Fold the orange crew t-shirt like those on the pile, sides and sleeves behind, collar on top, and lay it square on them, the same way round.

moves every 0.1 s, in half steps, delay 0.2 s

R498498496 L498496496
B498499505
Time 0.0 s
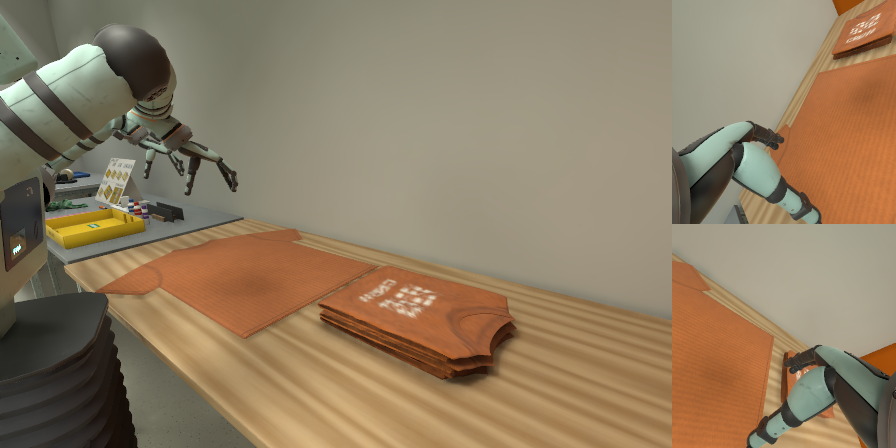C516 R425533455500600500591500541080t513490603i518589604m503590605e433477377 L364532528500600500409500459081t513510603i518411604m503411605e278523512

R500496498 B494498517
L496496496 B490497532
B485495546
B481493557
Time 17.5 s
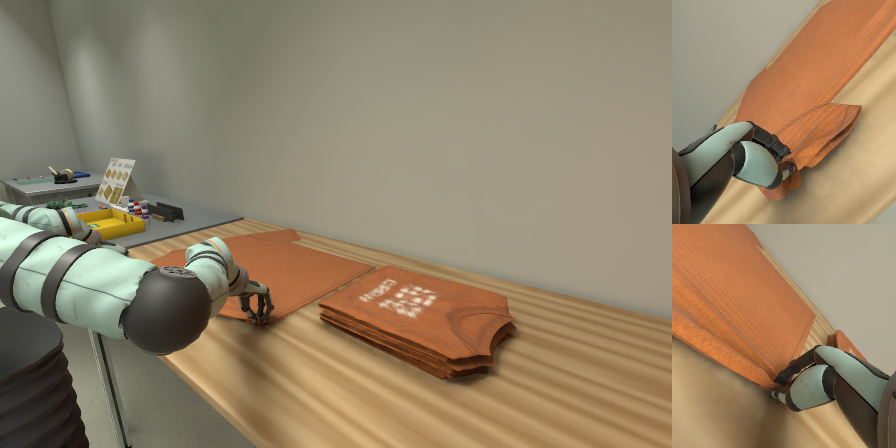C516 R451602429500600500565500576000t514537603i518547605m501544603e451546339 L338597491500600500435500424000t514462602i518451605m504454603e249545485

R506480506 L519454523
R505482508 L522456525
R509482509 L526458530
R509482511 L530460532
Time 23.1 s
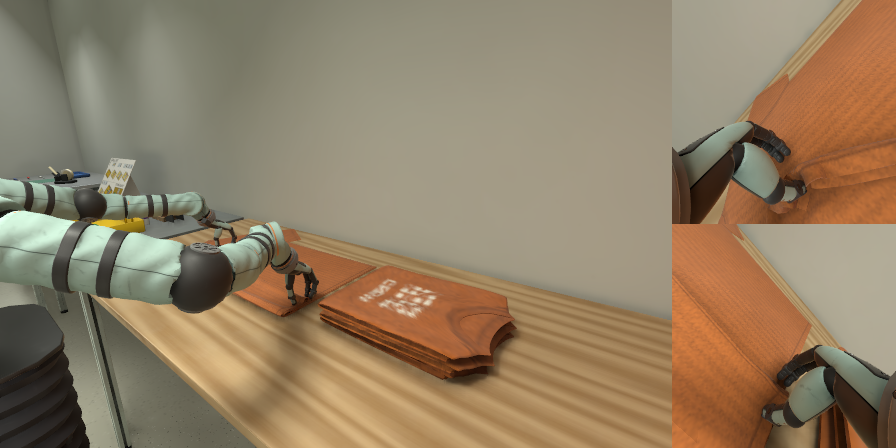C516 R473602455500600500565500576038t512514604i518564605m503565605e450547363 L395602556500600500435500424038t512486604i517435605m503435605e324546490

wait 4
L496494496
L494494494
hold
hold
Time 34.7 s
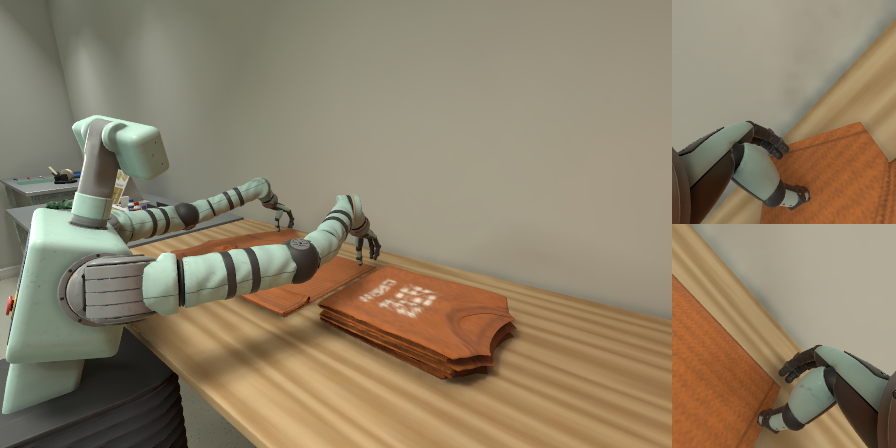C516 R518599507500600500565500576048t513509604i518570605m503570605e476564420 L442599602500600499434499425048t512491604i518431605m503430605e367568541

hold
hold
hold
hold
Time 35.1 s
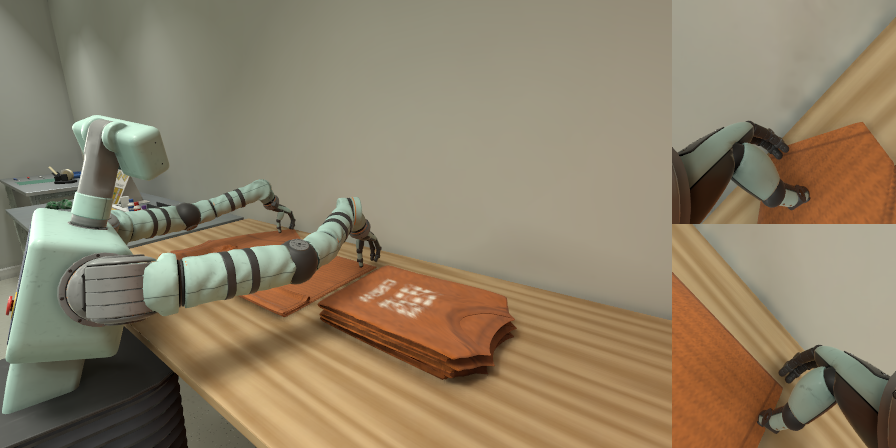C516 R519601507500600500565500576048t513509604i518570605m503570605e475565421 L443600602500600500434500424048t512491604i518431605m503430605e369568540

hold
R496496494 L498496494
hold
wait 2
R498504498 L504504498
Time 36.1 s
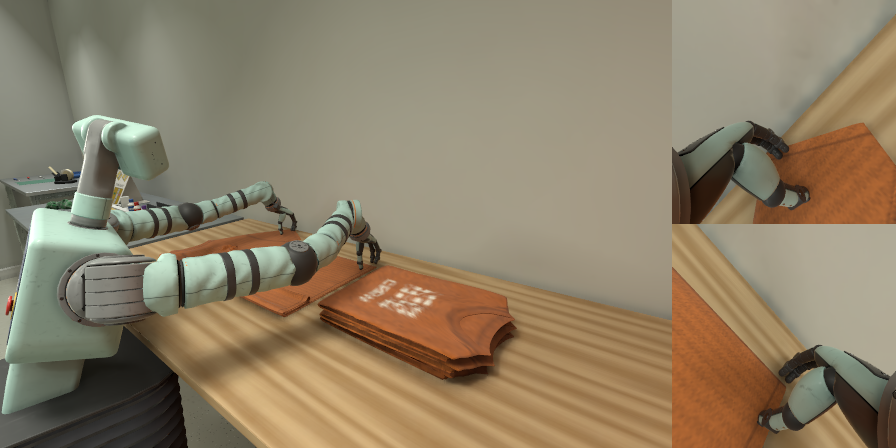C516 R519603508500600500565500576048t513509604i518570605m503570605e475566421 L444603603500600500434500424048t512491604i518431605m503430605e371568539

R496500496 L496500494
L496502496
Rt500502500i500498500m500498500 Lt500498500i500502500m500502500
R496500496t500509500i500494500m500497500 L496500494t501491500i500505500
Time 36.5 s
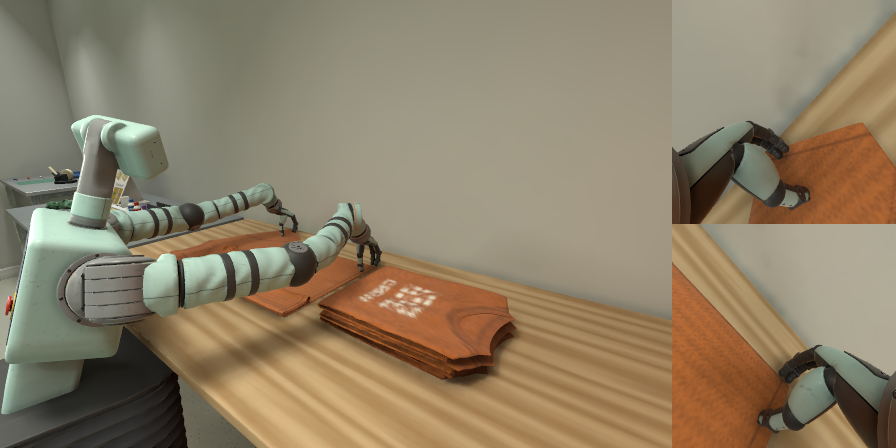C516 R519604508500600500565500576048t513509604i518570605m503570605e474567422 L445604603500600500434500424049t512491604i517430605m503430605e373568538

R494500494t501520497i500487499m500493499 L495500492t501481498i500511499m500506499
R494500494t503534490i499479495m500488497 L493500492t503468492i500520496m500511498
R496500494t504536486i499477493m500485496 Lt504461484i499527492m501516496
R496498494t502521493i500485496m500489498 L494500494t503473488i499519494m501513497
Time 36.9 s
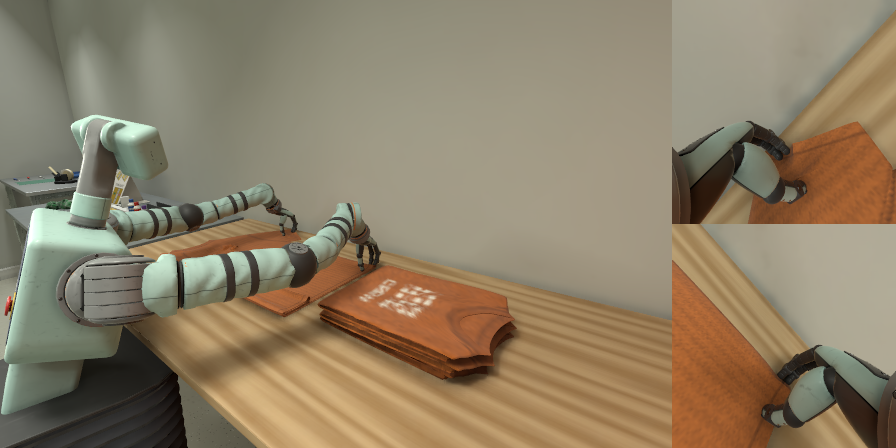C516 R518604507500600500565500576030t513520604i518561605m503565605e475567421 L445604602500600500434500424033t513481604i517438605m503434604e372569538

R495496492t500506499i500494499 L493496490t501490496i500509498m500508499
R493496492t500500501i500497500m500500501 L491494489t501498500i501505499m500501501
R495496492t499490504i500503501m500504502 L493496492t499509504i501498501m500496502
R497496492t498483505i500507502m500506503 L495498492t498518506i501493503m500494503
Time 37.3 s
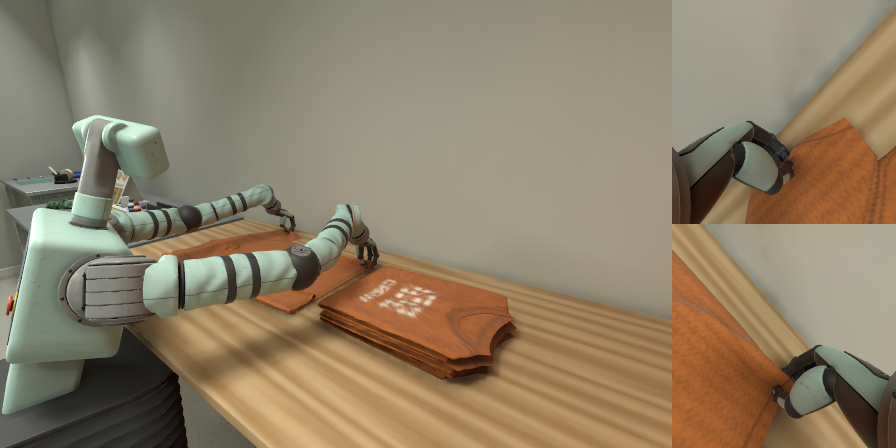C516 R518605506500600500565500576001t515538599i517551603m503553602e476568420 L444605601500600500434500424000t514461599i517449603m504448602e370570539

R495498492i500505502m500503502 L495498492m500497502
R495498492t499488503 L495498492t499511503m499498502
R494500494t499496501i500498500m500498500 L495500492t500502501i500499501m500501501
R494500496t500504500m500499500 Li500501500m500502500
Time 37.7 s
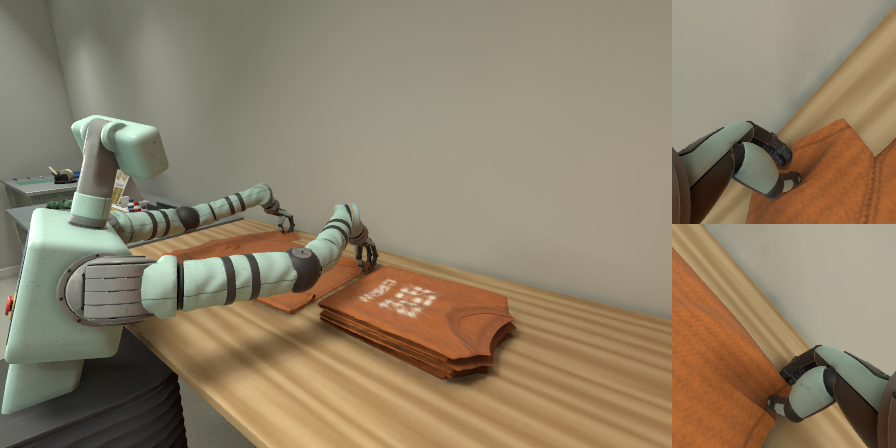C516 R517604505500600500565500576019t513525604i517557605m503557605e476568418 L443604601500600500435500424019t512476604i518445605m504443605e368571540

R496500494t501514497i500492498m500496499 L496502494t500497500i500504500m500503500
R496500494t503526490i500484494m500492497 L495502492t501493498i500505498m500502499
R494500494t505535480i499476489m501487494 L495502492t503479493i499514496m500506498
R494498494t505530481i499480490m501488495 L494500494t505468484i499521490m500511495
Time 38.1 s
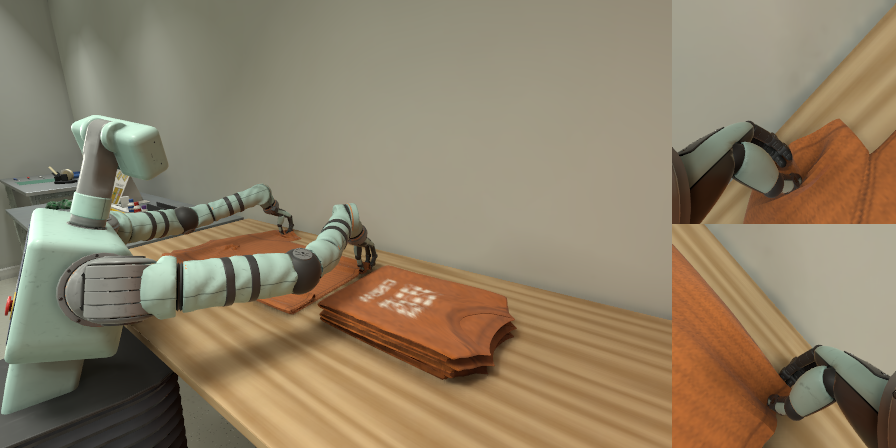C516 R516604504500600500565500576009t513531603i517551604m503555605e477569417 L442604600500600500434500424017t512475604i518446606m504445605e367572540

R494496494i498479489 L492498494t505467480i499523489m500512495
R494496494 L493498492t505471481i499521489m500509496
R494498494t505529480i498477488m500490496 L495498492t505471481i499522489m501507497
R494498494 L494498494t505470481i499523488m501507497
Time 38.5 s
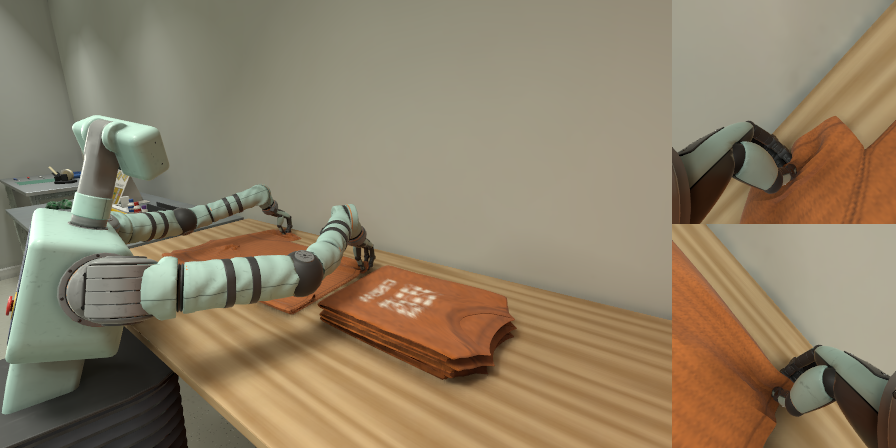C516 R516605504500600500565500576000t514537601i518549604m504549603e478569415 L442605599500600500435500424000t513464601i517452604m503453602e365573541

R494498494t504530480i498476488 L494498494t504470480i498524488m501508497
Rm499490495 Lt504469479i498525487m500509496
Rm499489495
Rt505531480i499475487 Lt505468479i498526486m500510496
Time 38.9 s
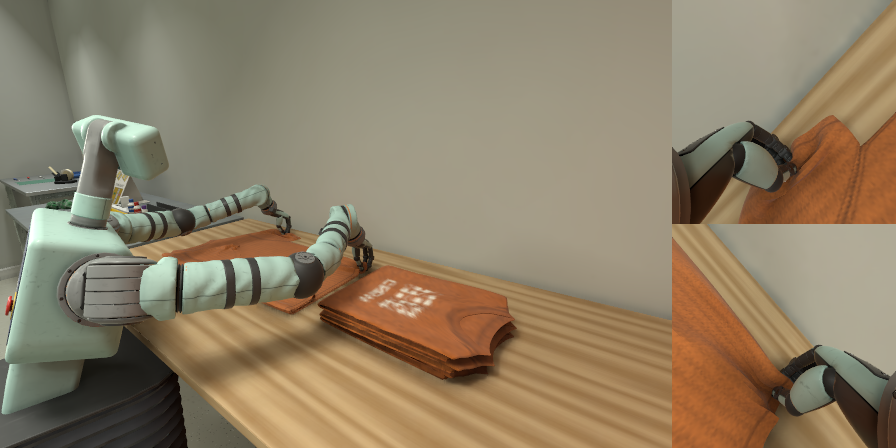C516 R515605503500600500565500576000t514537601i518550604m505549603e478570414 L441604598500600500434500424000t514464602i518452604m504454603e363574541

hold
hold
Rt505531479i499474487m502489495 Lt505467478i498526485m501510495
Ri499474486 Lt505466477i498527485
hold
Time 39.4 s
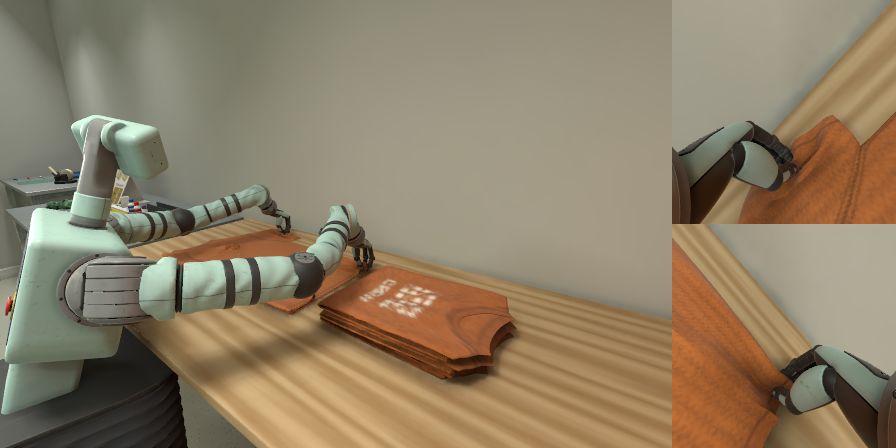C516 R515605503500600500565500576000t513538602i517550605m503548604e478570414 L441604598500600500435500424000t514464602i518452605m504455603e363574541

Rt505532478i499474486m499488494
hold
hold
hold
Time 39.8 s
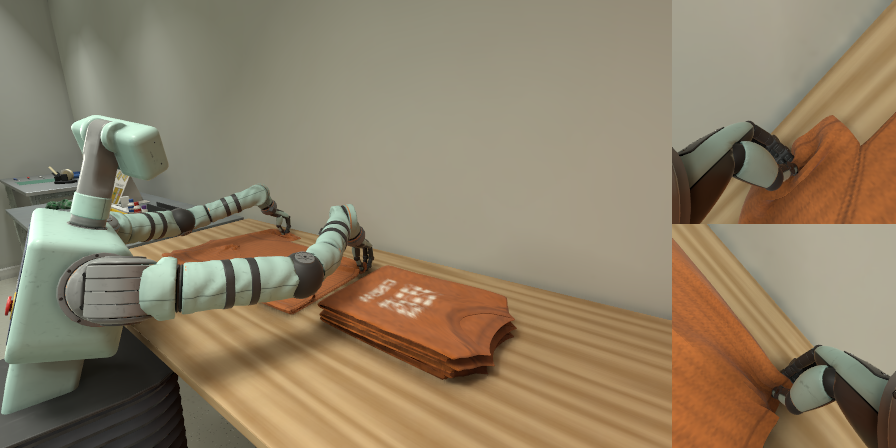C516 R515605503500600500565500576000t514538602i517550605m503547604e478570414 L441604598500600500435500424000t515464603i518452605m507455604e363574541

Ri499473485
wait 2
R498490496 L498480496
R498482496 L496460494
R496476496 L493450490
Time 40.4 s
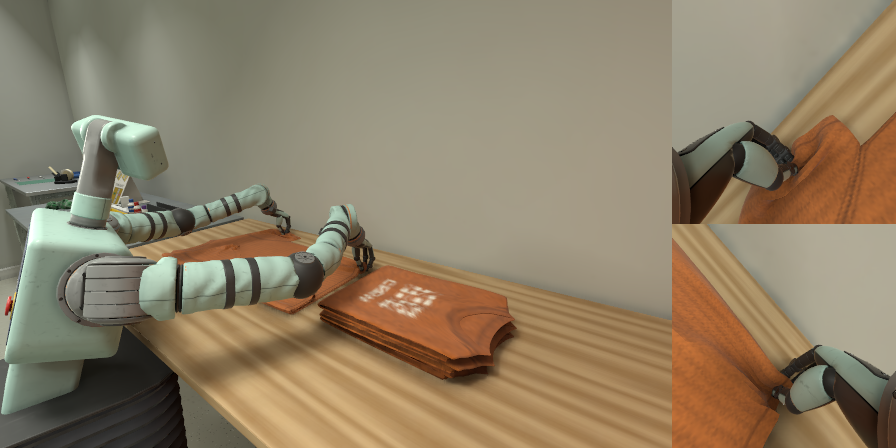C516 R515605503500600500565500576000t514538602i517550605m501545603e478570414 L441604598500600500434500424000t515464603i518452605m507455604e363574541

R495476492 L487450485
R493478490 L485452481
R493480492 L483454479
R493480492 L481456477
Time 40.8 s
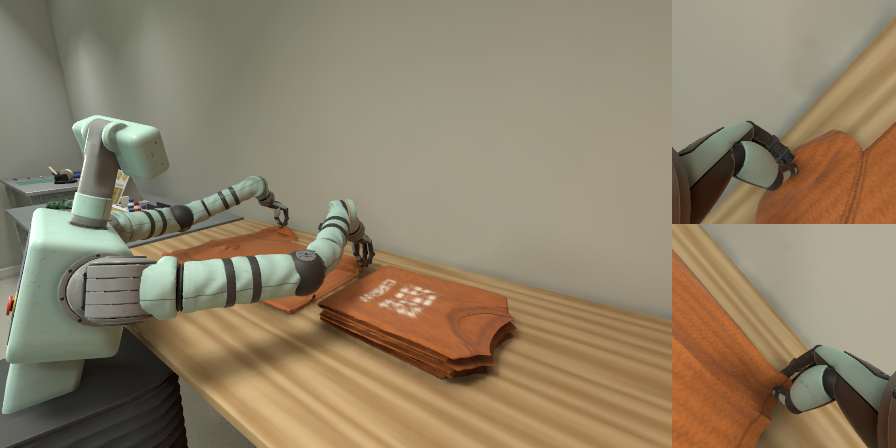C516 R514600502500600500565500576000t514538602i517550605m501545603e479568413 L439594596500600500434500424000t515464603i518452605m507455604e362570543

R493482490 L480458475
R491482487 L476462470
R489484485 L472464468
R489484485 L470466466
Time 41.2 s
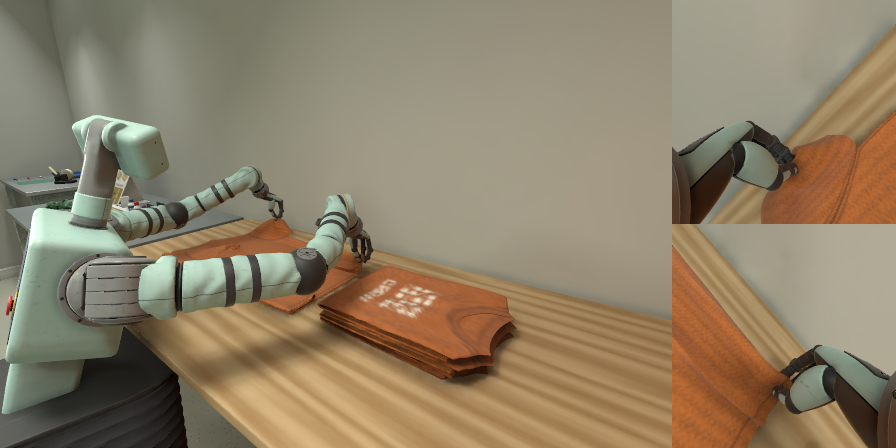C516 R513597501500600500565500576000t514538602i517550605m501545603e480567412 L435585591500600500435501424000t515464603i518452605m507455604e357568544

R489486485 L470470464
R487486485 L468474462
R487488483 L466476460
R487490483e505494488 L465478458
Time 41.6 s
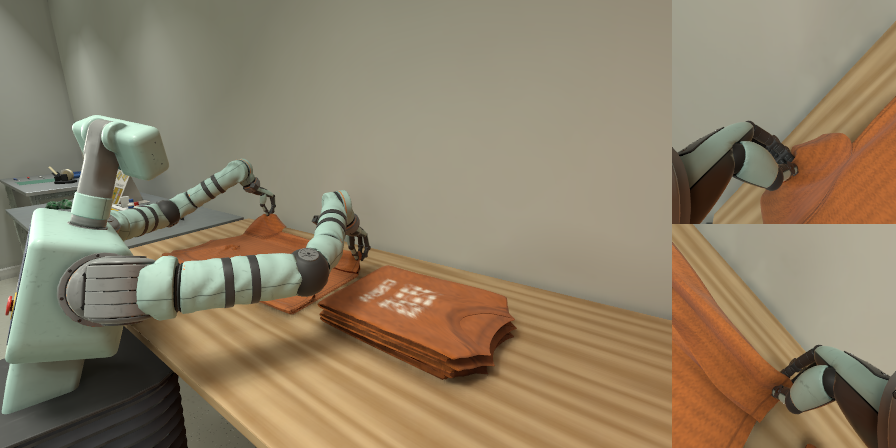C516 R510594498501600500565500576000t514538602i517550605m501545603e481566409 L429579584500600501435501424000t515464603i518452605m507455604e350567546

R487490483 L465482458
R487492483 L463486458
R485494483 L463490458
R487496483 L463494458
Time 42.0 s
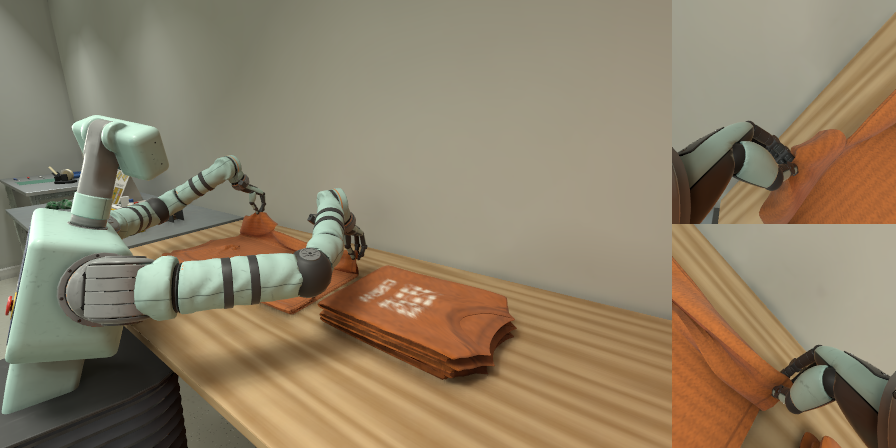C516 R508592495501600500565500576000t514538602i517550605m501545603e483565405 L421575575500600501435501424000t515464603i518452605m507455604e341565547

R487496483 L463498456
R487498483 L463502456
R487500483 L465506458
R487502483 L464510460
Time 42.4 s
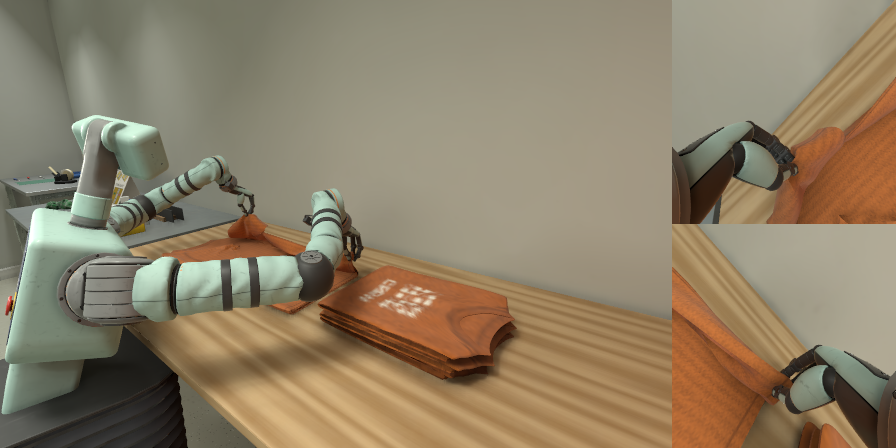C516 R505592492501600500565500576000t514538602i517550605m501545603e484565402 L413575566500600501435501424000t515464603i518452605m507455604e330562547

R487502483 L466512460
R487504485 L468516462
R489506485 L468520464
R491506487 L470522466
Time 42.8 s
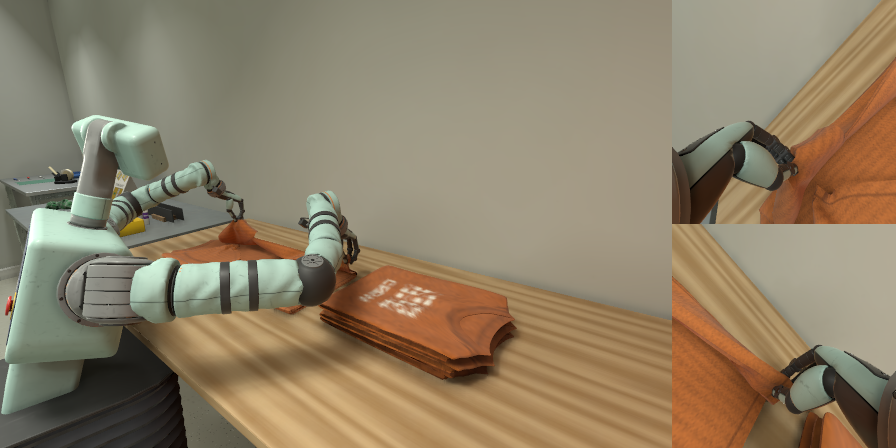C516 R502593489501600500565500576000t514538602i517550605m501545603e485565398 L406578557501600501435501424000t515464603i518452605m507455604e320558545

R491508487 L474524468
R491510487 L476526470
R491508489 L478530475
R493510490 L479532477
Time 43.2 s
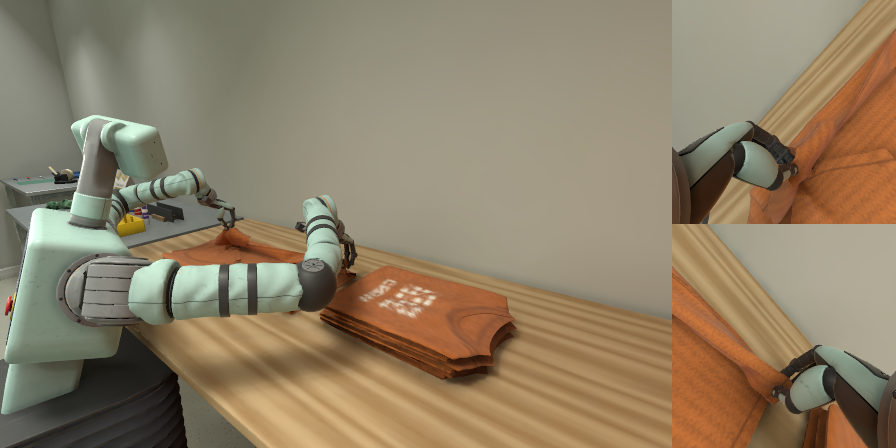C516 R500595486500600500565500576000t514538602i517550605m501545603e485567395 L400584550500600500434501424000t515464603i518452605m507455604e312555543

R495512492 L481534479
R494512494 L485534483
R494512494 L489536487
R496512494 L491538491
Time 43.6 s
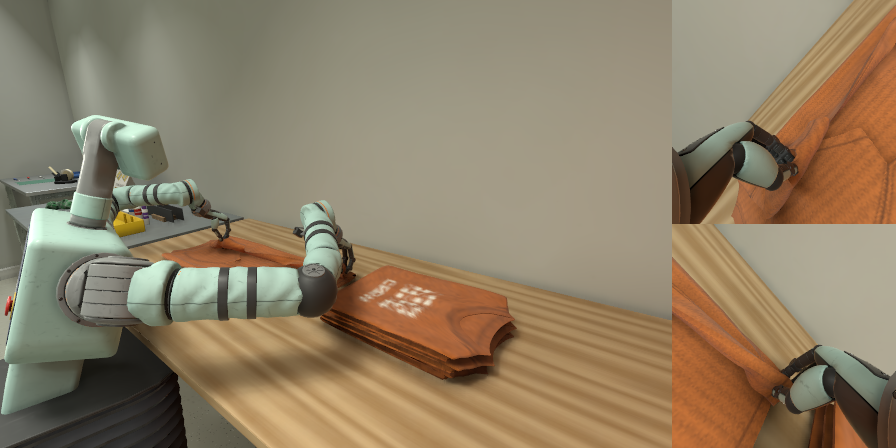C516 R499598485500600500565500576000t514538602i517550605m501545603e485568393 L396592546500600500434500424000t515464603i518452605m507455604e306553540

R498512496 L492534494
L496520496
hold
hold
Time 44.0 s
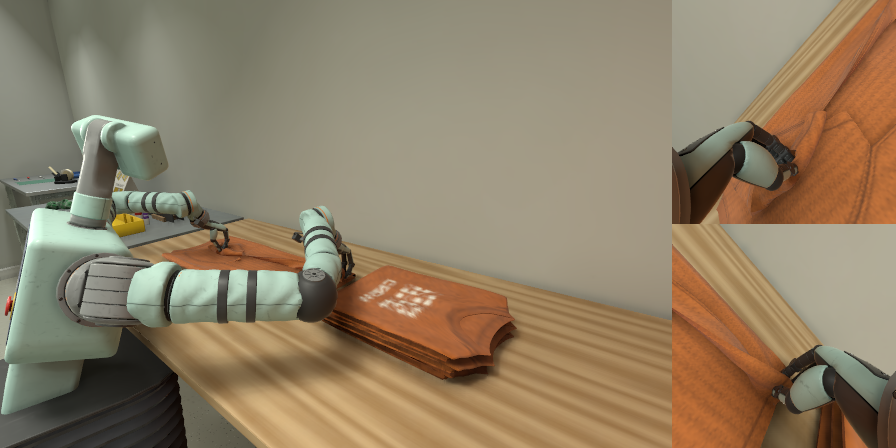C516 R498602484500600500565500576000t514538602i517550605m501545603e485570392 L394600544500600500434500424000t515464603i518452605m507455604e304555540

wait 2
R500498498 L498496500
L498496502
hold
R500496500
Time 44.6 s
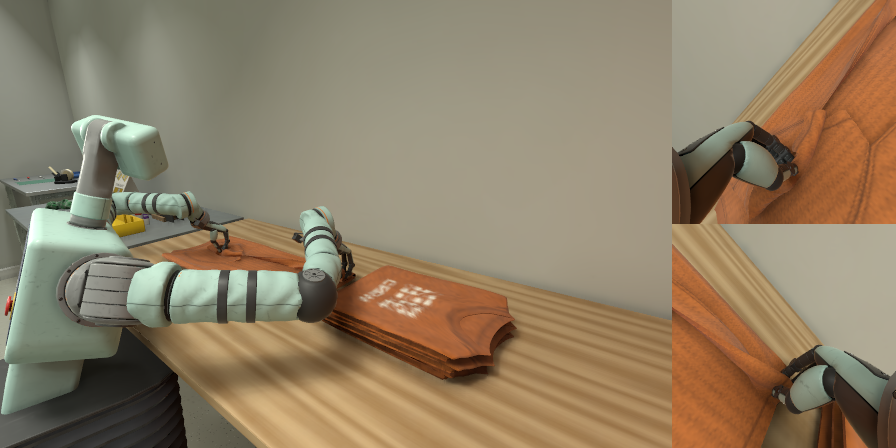C516 R498602484500600500565500576000t514538602i517550605m501545603e485570392 L394601544500600500434500424000t515464603i518452605m507455604e305556540

hold
hold
R496498496500500502500t505531479i499473486 L498496498498500504500t504466478
R496496494498500504500t503523486i499479490m502494497 L496496496494500506500t502474485i498521490m497508496
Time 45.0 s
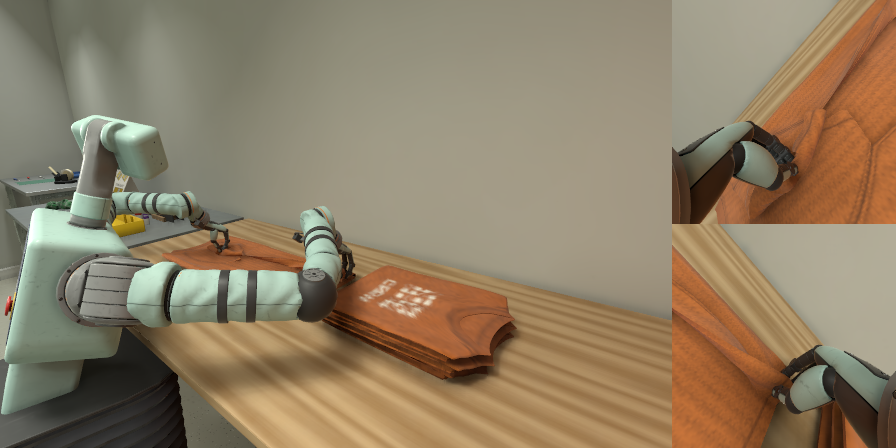C516 R499602484500600500565500576000t514538602i517550605m501545603e485570393 L394601545500600500434500424000t515464603i518452605m507455604e304556540

R496496494496500504500t500505498i500491497m502501500 L496496494492500505500t499492497i499507497m497501499
R494496494496500504500t499491502i501500500m501505502 L494496494492500507500t498505501i500499500m498496501
R494496494496500504500t498486503i500505500m501509502 L494496496492500507500t498512502i500493500m499490502
R496496494496500504500i500503501m501506502 L496494496492500507500t498509502i500497500m500494502
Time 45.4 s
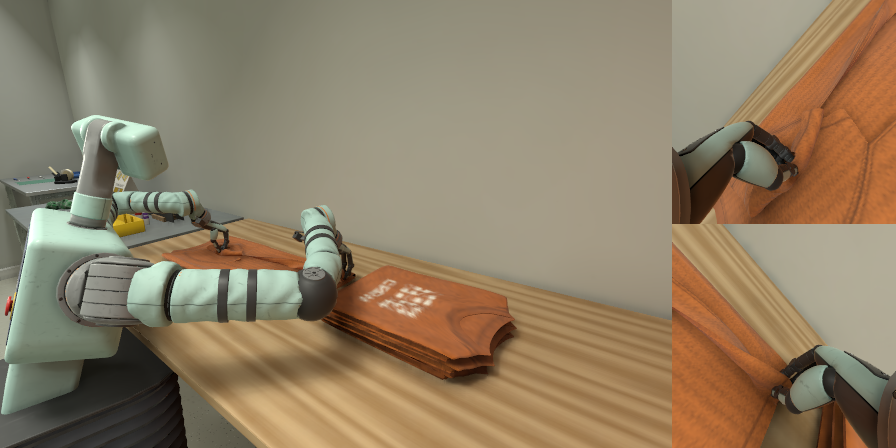C516 R498602484498600498565503576000t514537602i518550605m503547604e485569393 L394601544496600495435494425000t514465603i518452605m504454604e305556540

R496496494494500504500t499487501i499507500m501508500 L496494494494500508500t499511501i500493500m500492501
R496496494494500504500t500497500i500502500m500502500 L496496494494500506500t500503500i500498500m500498500
R496496494496500504500t500494500i500506500m500506500 L494496496492500505500t500506499i500493500m500494499
R494494494496500504500t500499500i500502500m500502500 L494494496492500507500t500501500i500498500m500499500
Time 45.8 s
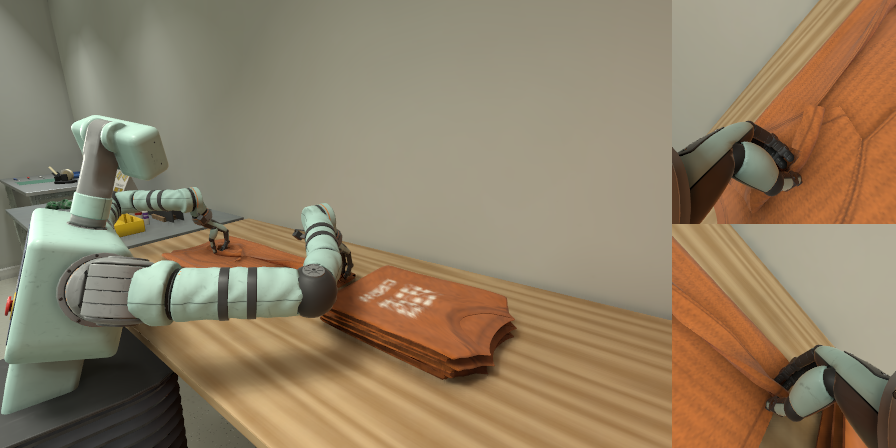C516 R497601483495600494565508575020t512523605i518555605m504555605e485568394 L393600543490599489435485425017t512476605i518446605m504446606e307556541

R494494494496500504500t500494500i500507500m500506500 L496494496492500507500t500506500i500494500m500494500
R496496494496500504500t500499500i500502500m500501500 L496494496492500507500t500502500i500498500m500498500
R496496494496500504500t500494500i500506500m500506500 L496494496494500508500t500507500i500493500m500493500
R494494494496500504500t500498500i500501500m500502500 L496492496494500506500t500502500i500498500m500498500
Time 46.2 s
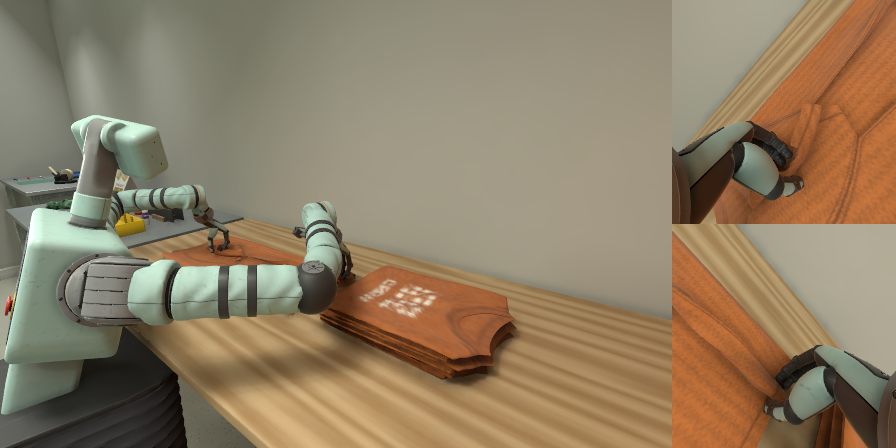C516 R496601481492599490565513575028t512519605i518560605m503560605e485567394 L392600542485597482436477426026t512480604i518441605m504441605e309556542

R496494494496500504500t500493500i500507500m500507500 L496492496492500505500t500507500i500494500m500494500
R496494494496500504500t500494500i500506500m500506500 L494494494492500507500t500507500i500494500m500494500
R491494489498500504500 L489496487494500506500
R485496483498500504500 L483496481496500504500
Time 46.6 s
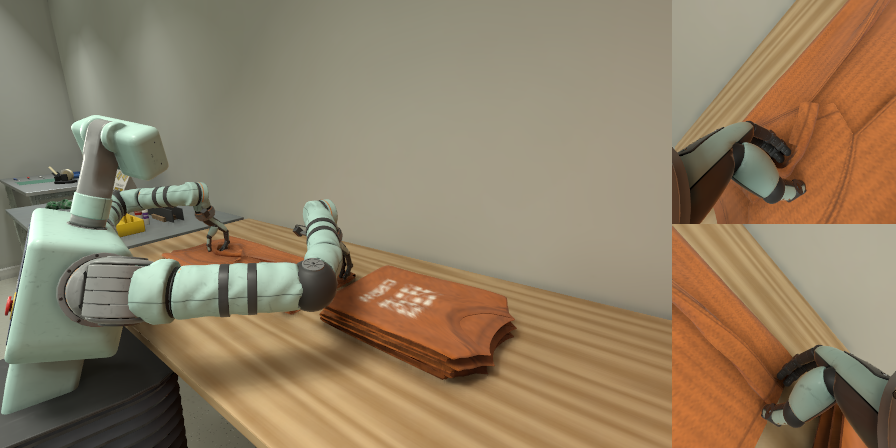C516 R495601480489598487564517575038t512514605i518565605m503565605e485566395 L391599541480595477438469428037t512485604i518436605m503436605e310556542

R485496479 L481496477498500504500
R485496479498500502500 L481494477498500504500
R485496481 L481494479496500504500
R485496483498502502500 L481496479494500504500
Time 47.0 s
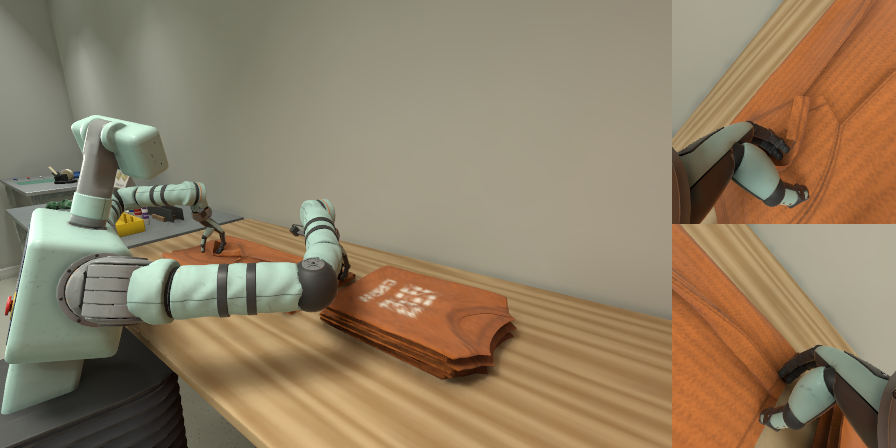C516 R493600477487598485564520574045t512511605i518568605m503569605e486565393 L388599537477594474439465429046t512490604i518432605m503432605e309554542

R485496483498500502500 L479496479496500504500
R485496481498500502500 L479496477496500504500
R485496481498500502500 L481496477496500504500
R483496481498500504500 L479496479496500504500
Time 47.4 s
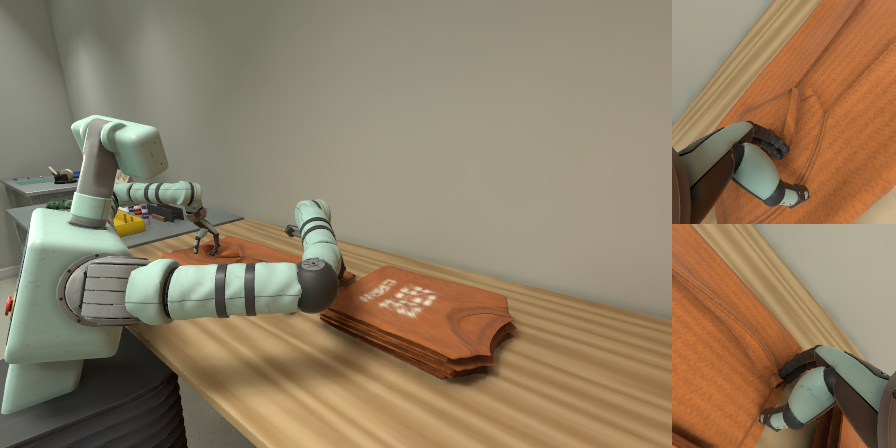C516 R489600474486598484564522574045t512511605i518568605m503569605e486564390 L384598533474592471440461430046t512490604i518432605m503432605e307549540

R483498481498500504500 L479496479496500504500
R485496481498500502500 L479496479496500504500
R485496481496500502500 L481496479496500504500
R485494483 L481494481496500504500
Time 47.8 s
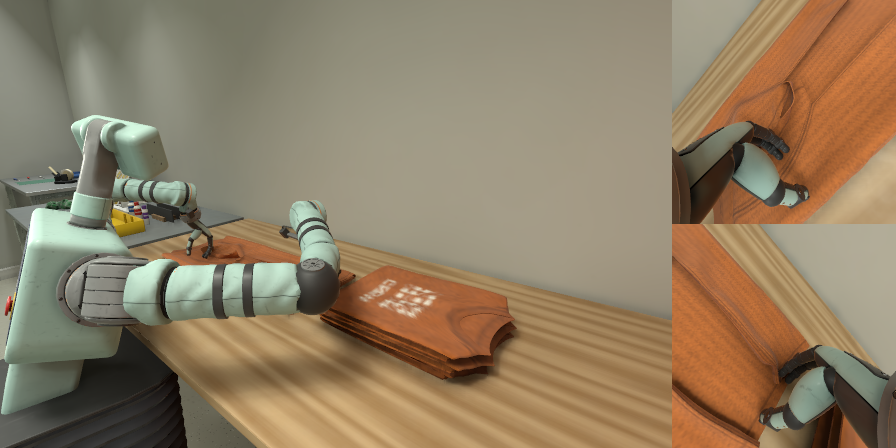C516 R486600470484597482564524573045t512511605i518568605m503569605e487563387 L380598528472590468441457432046t512490604i518432605m503432605e304545538

R487480487500500500500 L485482491
R487462491504498498500 L490466505500502500500
R480442495508492495500 L491448519502508496500
R476432496511488491500 L490442527504512494500
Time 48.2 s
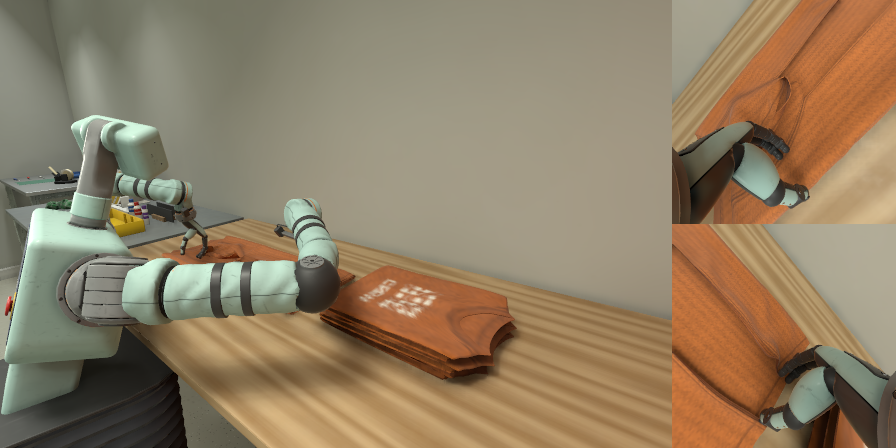C516 R483597467484597481563525573045t512511605i518568605m503569605e487561385 L377596525470589466441455433046t512490604i518432605m503432605e302539535

R484452497506490494500 L493460518504510496500
hold
hold
hold
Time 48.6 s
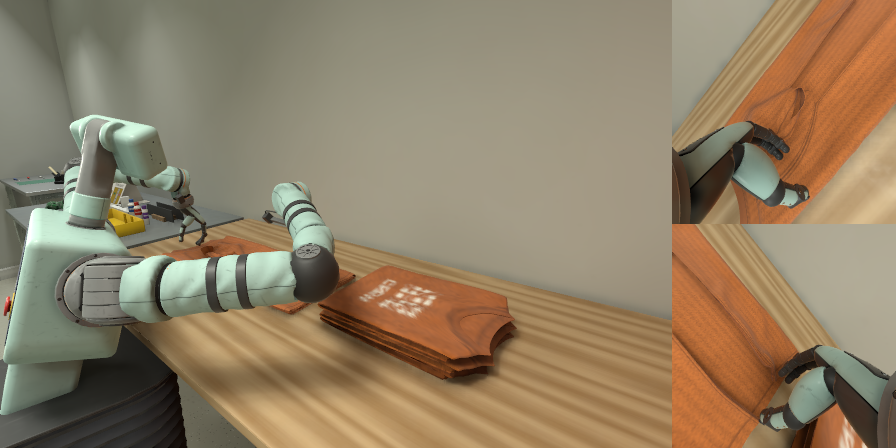C516 R479587466490598486559517579045t512511605i518568605m503569605e487556383 L376587530470591470436458436046t512490604i518432605m503432605e299528528

hold
hold
R496496496 L494496496
L494498496
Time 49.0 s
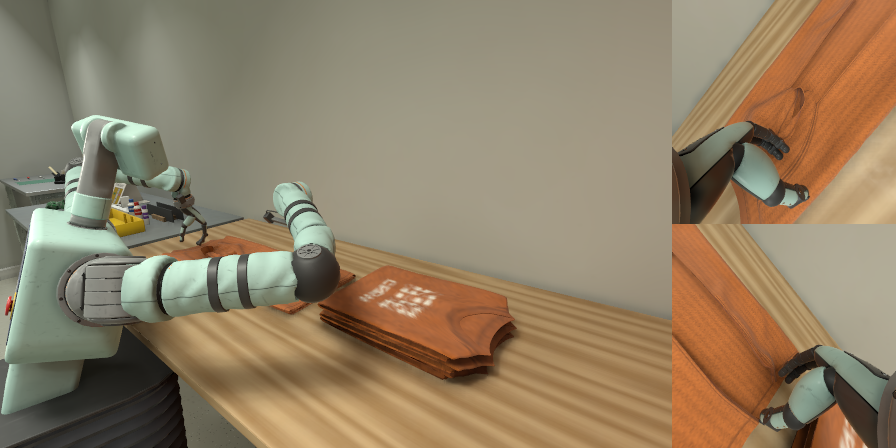C516 R480587467489598486559518579045t512511605i518568605m503569605e487556383 L376587530470591470436458436046t512490604i518432605m503432605e299528528

R500496498
R500496498
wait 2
L509496515506496494500t501501500i500498500m500498500
L524498530511492489500
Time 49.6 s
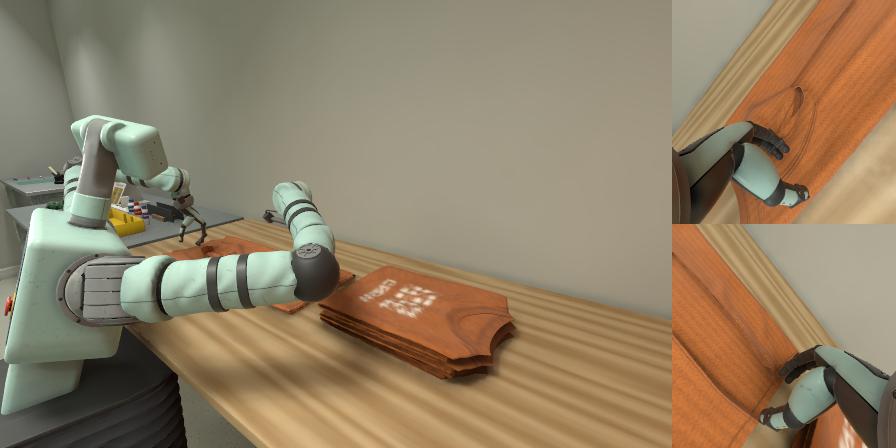C516 R479587466489598486559518579045t512511605i518568605m503569605e487555383 L376587530470591470436458436046t512490604i518432605m503432605e299527527

L532502540515490487500
L535508544517492485500t500501500
L533518542517496485500
L530526534517498485500
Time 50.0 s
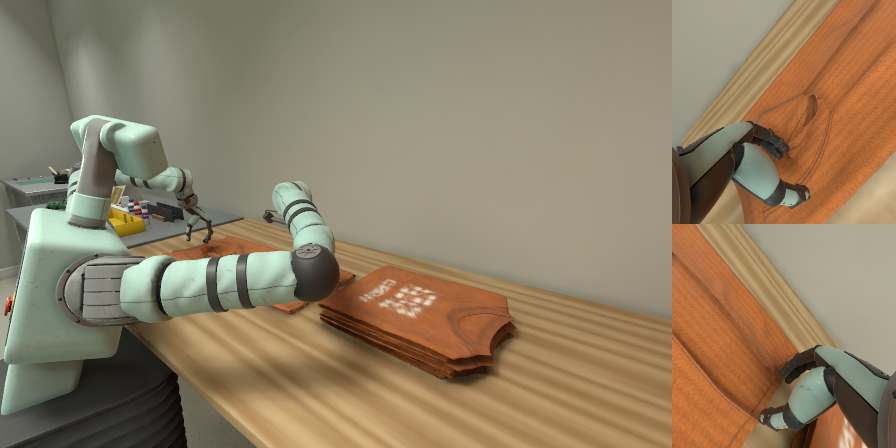C516 R480587466489598486559518579045t512511605i518568605m503569605e487555383 L381587536478594475437467430048t513491604i518430605m503430605e300533531

L521534523517498485500
L511538513513500489500
L504534504508500495500e503538512
L500528502504500498500t500497500i500503500m500503500e503538512
